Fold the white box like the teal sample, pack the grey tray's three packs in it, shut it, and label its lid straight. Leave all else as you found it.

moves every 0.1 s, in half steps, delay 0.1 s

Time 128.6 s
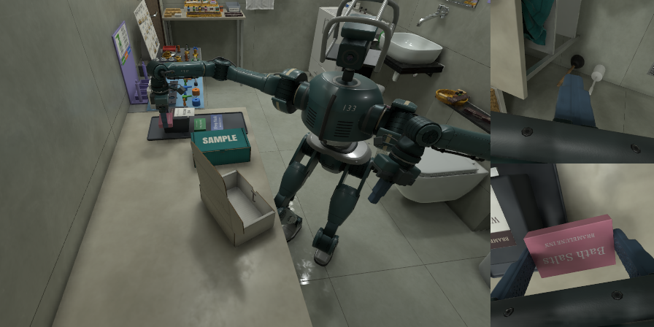C540 R427654494500600500521500402089e477616547 L592638374469593482594533506000e682604385

R579500423499490497500e499490493
R582502422501490498500
R582500422500490500500
R579500423498492499500
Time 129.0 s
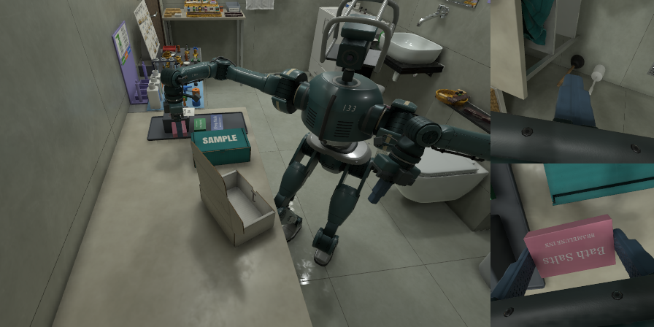C540 R442655479499600501527501404089e476614545 L592638374469593482594533506000e682604385

R579500423499492497500
R579500423501490498500
R577500422500490500500e490476452
R574500421498490499500e492472444
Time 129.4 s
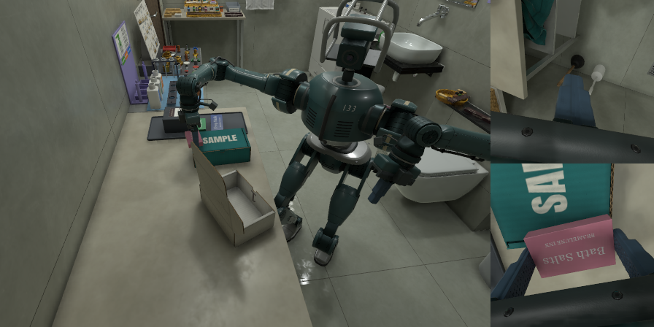C540 R459655463499600501533501406089e474610535 L592638374469593482594533506000e682604385

R569500417498490499500
R564502412501490498500
R560502408501490498500
R555502404498490499500
